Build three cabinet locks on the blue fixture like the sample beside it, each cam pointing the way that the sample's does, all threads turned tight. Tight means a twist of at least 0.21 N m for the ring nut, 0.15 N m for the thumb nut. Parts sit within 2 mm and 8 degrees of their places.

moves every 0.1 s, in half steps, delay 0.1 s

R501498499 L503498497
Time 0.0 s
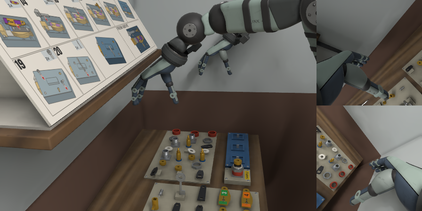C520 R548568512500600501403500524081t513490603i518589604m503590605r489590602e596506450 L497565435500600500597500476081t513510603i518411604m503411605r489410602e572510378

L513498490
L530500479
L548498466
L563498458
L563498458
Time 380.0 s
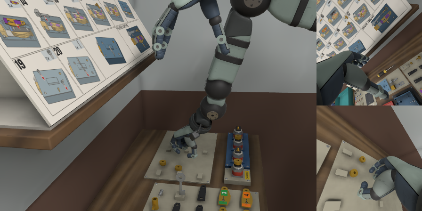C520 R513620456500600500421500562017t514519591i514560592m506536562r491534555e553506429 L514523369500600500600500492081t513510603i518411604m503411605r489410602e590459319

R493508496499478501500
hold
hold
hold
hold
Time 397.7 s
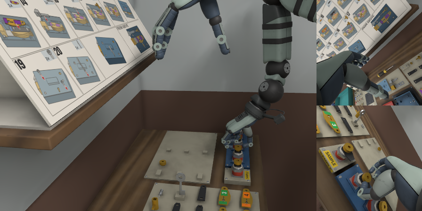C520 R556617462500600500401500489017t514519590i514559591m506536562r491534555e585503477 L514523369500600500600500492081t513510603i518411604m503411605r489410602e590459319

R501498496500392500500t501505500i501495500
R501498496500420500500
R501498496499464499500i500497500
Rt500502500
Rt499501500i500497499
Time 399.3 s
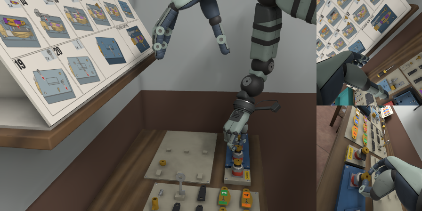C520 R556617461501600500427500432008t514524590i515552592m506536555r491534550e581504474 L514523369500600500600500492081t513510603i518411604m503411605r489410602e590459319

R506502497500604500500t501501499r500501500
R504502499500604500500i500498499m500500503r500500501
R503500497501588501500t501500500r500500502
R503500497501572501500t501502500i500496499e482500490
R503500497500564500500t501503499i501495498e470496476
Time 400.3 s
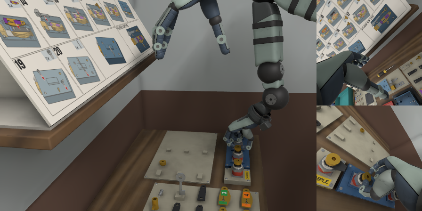C520 R557617461500600499418501557009t514524590i515553592m506537555r491536549e572501465 L514523369500600500600500492081t513510603i518411604m503411605r489410602e590460319

R501500496501550499500t502503499e444526432
R501500496501560501500e461532457
R501500499501568501500
R500500497501578501500t501504499e475514457
R500500497503594500500
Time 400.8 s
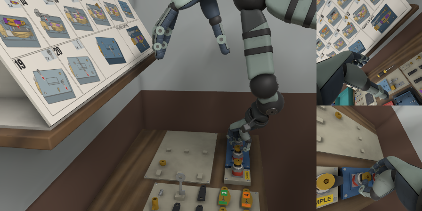C520 R557617461500600499456501590009t515524590i515553592m506538553r491536547e560506450 L514523369500600500600500492081t513510603i518411604m503411605r489410602e590459319

R500500494500604500500
R500500494500608500500
R501500496500610500500
R501500496500610500500e507524533
R499500496500610500500
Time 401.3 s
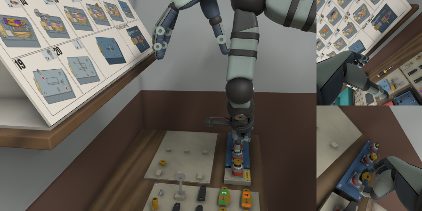C520 R557617461500600500547500589009t515524590i515553592m506538553r491536547e558508447 L514523369500600500600500492081t513510603i518411604m503411605r489410602e590460319

R500500497500608500500
R500500497500608500500
R500500497500608500500t501503498
R499500499500606500500t501503499
R500500500500606500500m500499501
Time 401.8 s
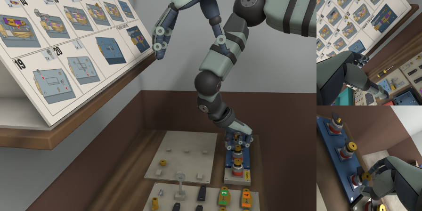C520 R557617460500600500600500506009t515524590i515553592m506538553r491536547e564515461 L514523369500600500600500492081t513510603i518411604m503411605r489410602e590459319

R500500500500588500500t500501499i500497499
R503500500500548500500t500501500i500499500m500501500
R503498497500494500500t500499500i500501500m500501499
R503498497500438500500
R503500497501404501500t500498500i500501500
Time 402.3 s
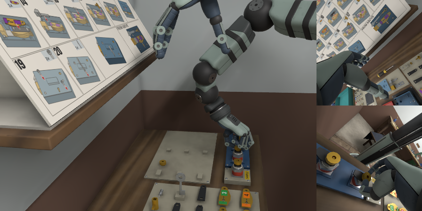C520 R556617460500600500588500452010t514524590i515554592m506538553r491536547e572519472 L514522370500600500600500492081t513510603i518411604m503411605r489410602e590459319

R503498497501394501500t500498500i500501500
R504496499500392500500t499495500i499505499
R504498501500390500500i500505499
R504498501500392500500t500498500
R503498500500394500500i500502500m500499504r500499503e485480459
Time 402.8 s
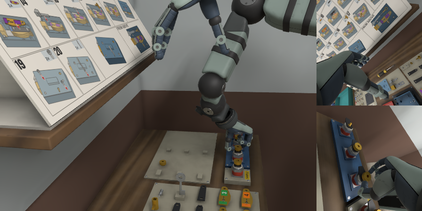C520 R557617460500600500589500546017t514519590i514558591m506538553r491536547e560512454 L514523369500600500600500492081t513510603i518411604m503411605r489410602e590459319

R500498500501394501500t500501500m500498506r500499504
R500498500501394501500m500498506r500499504
R500498500500392500500m499500505r500499504
R500498500499394501500m499500504r500499504
R501500499499400501500e510500521
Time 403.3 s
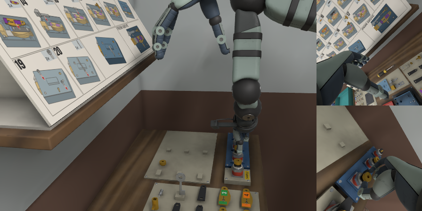C520 R557617461501600500508500600017t514519590i514560591m506536559r491535552e558507445 L514523369500600500600500492081t513510603i518411604m503411605r489410602e590459319

R500498500500416503500m500500502
R500500500500426503500r500500501e520488534
R500500500500434500500e527480536
R501498499501446501500
R500496497501456501500
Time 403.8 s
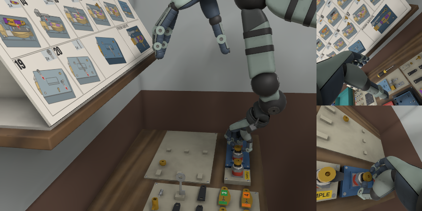C520 R557618461501600500436501577017t514519590i514560591m505536562r491534555e562504453 L514523369500600500600500492081t513510603i518411604m503411605r489410602e590459319

R500498497500460500500
R500498497499458499500
R499498499500456500500
R497498497500448500500
R497498497500440500500
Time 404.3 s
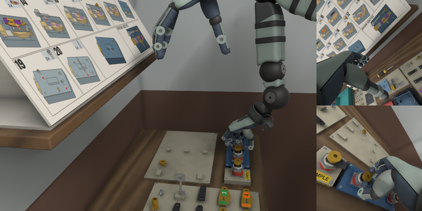C520 R557617462501600500411501546017t514519590i514560591m505536562r491534555e579502472 L514523369500600500600500492081t513510603i518411604m503411605r489410602e590459319

R499496496500436503500
R499498496500426503500
R499498496500408500500
R499498499500396500500t500504500i500497500
R500498497500392500500t500505500i500495500
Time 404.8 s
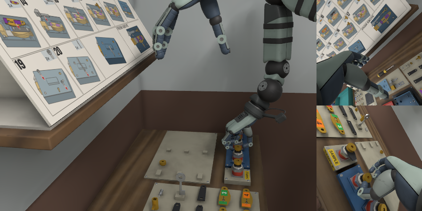C520 R556617461500600500401500489017t514519590i514560591m505537562r491534555e587503478 L514523369500600500600500492081t513510603i518411604m503411605r489410602e590459319

R503498497500420500500
R504498496499464499500i500495500
Rt500499499i500499499
Rt500505497i501494497m500500498r500500498
Rt501512495i502488494m500500497
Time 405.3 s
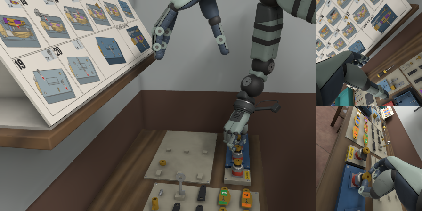C520 R556617461500600500429500430011t514523590i514555591m505536562r491534555e583504476 L514523369500600500600500492081t513510603i518411604m503411605r489410602e590459319

Rt502515494i503486493r500500498
R500500497500520500500m500500497r500500498
R501500499500562500500t502517492i503485492m500500497r500500498e530500519
R503502497500594500500r500500498
R503502497501608501500t503516493i501485493m500500497r500500498
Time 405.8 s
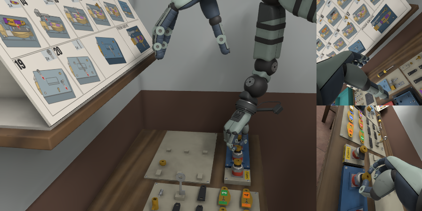C520 R556617461500600500416500446009t513524590i516554591m505537558r491534552e585503477 L514523369500600500600500492081t513510603i518411604m503411605r489410602e590459319

R503502500501600501500t504515493i502486493r500500498
R503502500500582500500t504515494i502487494m500500498r500500498
R504504499500568500500t504513494i502488494m500500498r500501498e479504490
R504504499501562499500t504512495i502489495r500501498e465500476
R504504499500554500500m500501498r500501498
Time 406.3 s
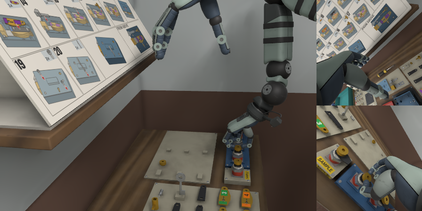C520 R556617461500600500404500526009t512524590i515554591m505537555r491534549e586504478 L514523369500600500600500492081t513510603i518411604m503411605r489410602e590459319

R503502497500546500500t504511496i502490496
R503502497500544500500r500501499
R503502497500542500500
R503502497500542500500t504510496i501491496
R503502497500550500500
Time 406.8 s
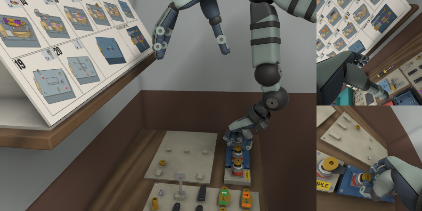C520 R557617461500600499424501565009t513524590i515554591m505538553r491536547e570502463 L514523369500600500600500492081t513510603i518411604m503411605r489410602e590460319

R503502497501560501500
R503502497503564500500
R501502496501572499500
R501502496500590500500e486508474
R501502496500604500500
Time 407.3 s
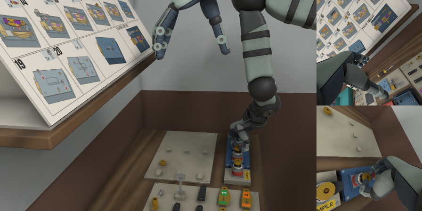C520 R557617461500600500470500595009t514524590i515554591m505538553r491536547e558506445 L514523369500600500600500492081t513510603i518411604m503411605r489410602e590460319

R501502496500608500500
R501502496500610500500
R501502496500610500500
R501502496500610500500
R501502496500610500500
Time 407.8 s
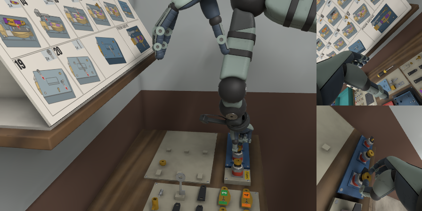C520 R557617461499600500563500578009t514524590i515554591m505538553r491536547e558508448 L514523369500600500600500492081t513510603i518411604m503411605r489410602e590459319

R501502496500610500500
R500502497499610499500
R500502497499610499500
R500502497500610500500e556544580
R500502497500590500500t501505498i501495498
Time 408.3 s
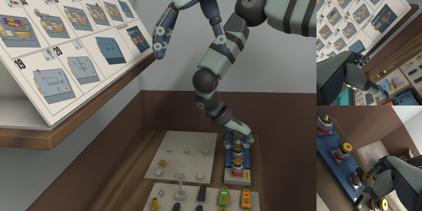C520 R556617460500600500599500487009t515524590i515554591m505538553r491536547e566515464 L514523369500600500600500492081t513510603i518411604m503411605r489410602e590459319

R501502499500550500500t500501500i500499500
R503500497500496500500t500499500i500501500
R504500496500442500500
R504500496500406500500t500498500i500501500
R503500497501392499500i500501500
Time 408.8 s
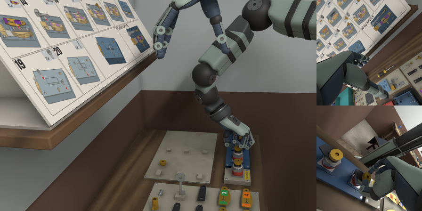C520 R556618460499600500591500458010t515524590i515555591m505538553r491536547e570518469 L514522369500600500600500492081t513510603i518411604m503411605r489410602e590460319

R503498500501392501500t499495501i500504500
R504498501501392501500t499497500
R504498501500394500500
R503498500500392500500m500499503r500499503
R501498499500394500500m500500505r500499504e489482466
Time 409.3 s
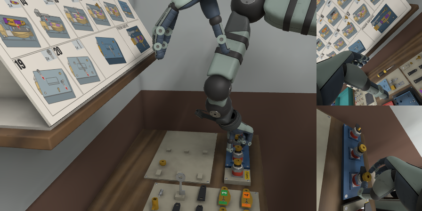C520 R557618460500600500578500562017t514519590i515559591m505538553r491536547e559511451 L514522369500600500600500492081t513510603i518411604m503411605r489410602e590460319

R501498499501394501500i499501500m500500505r500499504
R500498500500392503500m500500505r500499505
R501498501499392501500m500500504
R500498500500400500500m500499504r500499504
R500498500501416501500
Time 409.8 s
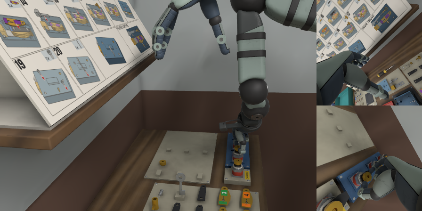C520 R557618461500600500488501599017t514519590i514560591m505537560r491534553e558507445 L514523369500600500600500492081t513510603i518411604m503411605r489410602e590460319

R500500500500428503500e521490538
R500500500499434501500e529480541
R499498499500446500500
R499498499501456501500
R501498499500458500500
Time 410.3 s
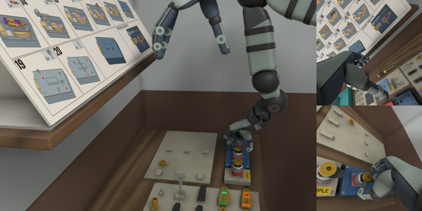C520 R557618461500600500429501571017t514519590i514560591m505536562r491534556e564503456 L514523369500600500600500492081t513510603i518411604m503411605r489410602e590459319

R501498499500458500500
R499498496500456500500
R499498496500448500500
R497498497499440501500
R497498497499438501500
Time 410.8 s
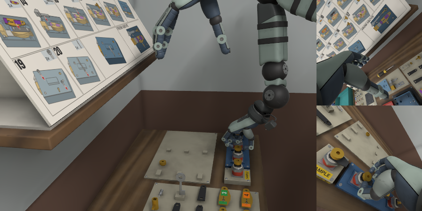C520 R557618462501600500407501536017t514519590i514560591m505536562r491534556e581503474 L514523369500600500600500492081t513510603i518411604m503411605r489410602e590459319

R497496497500426503500
R499498496501406501500
R500498497500394500500t500504500i500497500
R501498496500394500500t500505500i500495500
R501498496500420500500
